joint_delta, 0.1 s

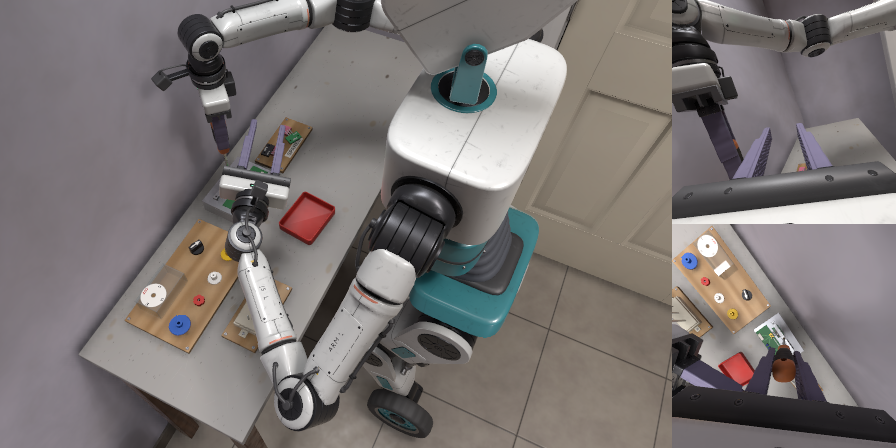R joints 96 -10 -84 50 89 -95 13, 527 83 986, 5 1 -100, 73 -68 3, 33. L joints 9 49 -26 122 -55 28 -84, 430 46 1018, 37 -93 5, -91 -37 -20, 46. Torso joints 347. Base. Camera -59 656 1887, 25 -47 -85, -88 -47 -1

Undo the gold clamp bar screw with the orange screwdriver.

R503498490499509503225468 L504502499501499499504500 T498
